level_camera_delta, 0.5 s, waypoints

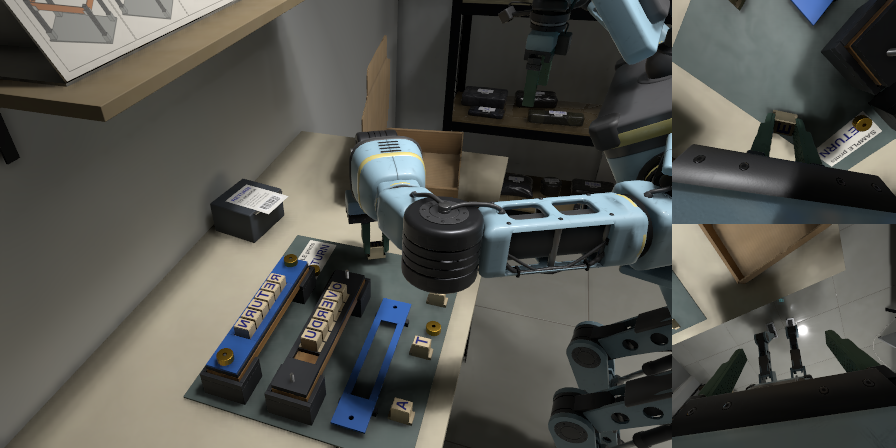R 385 419 1028, 0 100 0, 50 0 87, 110. L 50 644 824, -1 100 0, -99 -1 -11, 26. Base. Camera 694, -3 58 81, 100 4 0

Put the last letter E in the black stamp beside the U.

R500500500 L454425396500519499496 B500500500
